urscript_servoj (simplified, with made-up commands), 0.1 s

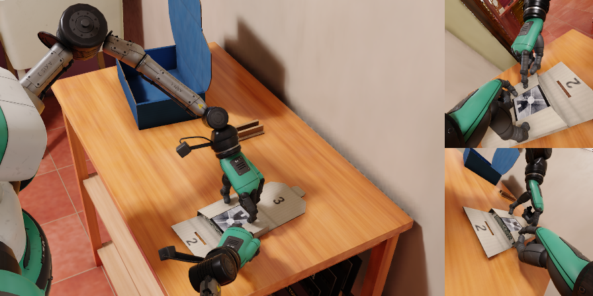R joints 74 38 -87 110 36 -34 39, 490 61 5, 22 27 -94, 58 74 35, 0, tips 32 78 95, 29 112 121, 5 40 64, -10 38 59, -22 37 54. L joints -47 142 28 95 -17 30 111, 531 172 30, -1 1 -100, -40 92 2, 42, tips 14 -8 118, 15 -86 119, 6 -44 74, -10 -40 66, -22 -39 59. Torso joints 234. Camera 238 -678 924, 22 75 -62, 96 -28 0
right: servoj([1.2868, 0.6701, -1.5268, 1.9208, 0.6278, -0.5860, 0.6734])
right: rq_move(255)
right: set_thumb([0.032, 0.078, 0.095])
right: set_index([0.029, 0.112, 0.121])
right: set_middle([0.005, 0.040, 0.064])
right: set_ring([-0.010, 0.038, 0.059])
right: set_little([-0.022, 0.037, 0.054])
left: servoj([-0.8244, 2.4706, 0.4904, 1.6499, -0.2998, 0.5304, 1.9432])
left: rq_move(144)
left: set_thumb([0.014, -0.008, 0.118])
left: set_index([0.015, -0.086, 0.119])
left: set_middle([0.006, -0.044, 0.074])
left: set_ring([-0.010, -0.040, 0.066])
left: set_little([-0.022, -0.039, 0.059])
set_torso([0.234])

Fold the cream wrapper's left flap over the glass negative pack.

right: servoj([1.3003, 0.6606, -1.5345, 1.9113, 0.6513, -0.5989, 0.6625])
right: set_thumb([0.033, 0.078, 0.094])
right: set_index([0.029, 0.106, 0.123])
right: set_ring([-0.010, 0.038, 0.058])
left: servoj([-0.8332, 2.4603, 0.4945, 1.6454, -0.2969, 0.5372, 1.9324])
left: rq_move(138)
left: set_thumb([0.015, -0.007, 0.119])
left: set_index([0.015, -0.087, 0.119])
left: set_middle([0.006, -0.044, 0.075])
left: set_ring([-0.010, -0.040, 0.065])
left: set_little([-0.021, -0.039, 0.059])
